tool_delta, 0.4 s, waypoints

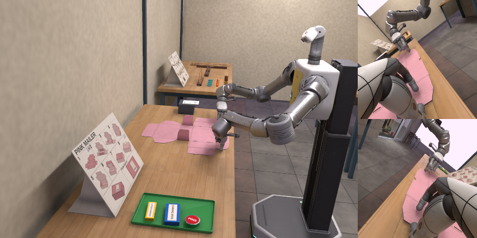R 310 772 1954, -3 97 -24, -14 -24 -96, 15, tips 16 27 123, 18 70 124, 6 47 80, -11 44 71. L 261 774 1613, 3 97 23, -13 24 -96, 15, tips 16 -27 123, 18 -70 124, 7 -47 80, -11 -43 71. Base. Camera 784, 1 36 93, 100 -3 0

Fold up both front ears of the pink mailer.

R501510481500500500485t502509498i500500500m500500500r500500500 L501490481501500500485t502492498i500500500m500500500r500500500 B500500500
